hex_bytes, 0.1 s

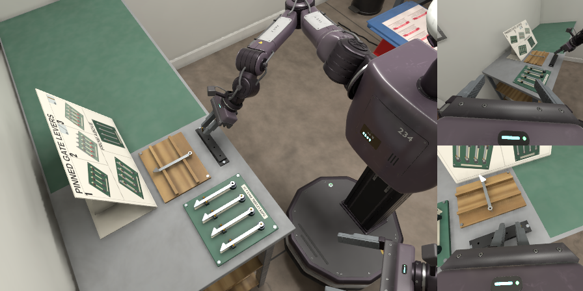R -103 884 644, -65 74 -18, -26 0 97, 22. L 181 643 141, -88 36 31, 42 28 87, 110. Base. Camera 951, -6 84 54, 100 7 0

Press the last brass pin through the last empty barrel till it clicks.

80B86580C7EB81681FCD6800800800800800800000800800800
